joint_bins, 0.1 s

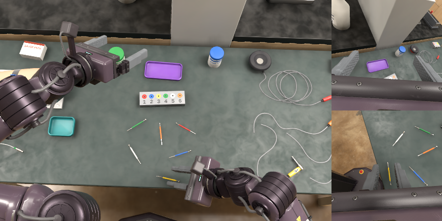R joints 69 15 -71 106 -69 10 -122, 297 166 84, -38 62 -69, 86 51 -1, 30. L joints 95 129 -57 141 -59 2 -44, 390 452 283, 86 12 -50, 29 -92 28, 110. Torso joints 652. Camera 194 93 945, 23 25 -94, 73 -68 0

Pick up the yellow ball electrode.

131 124 123 123 126 128 123 70 128 128 128 128 128 128 128 255 128
